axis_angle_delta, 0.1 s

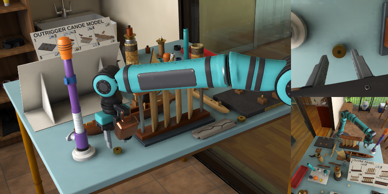R 379 661 47, 0 0 -100, 41 -91 0, 45. Camera -693 697 724, 89 -12 -44, -17 -98 -7

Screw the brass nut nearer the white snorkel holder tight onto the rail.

position: -0.1 0.0 -2.7
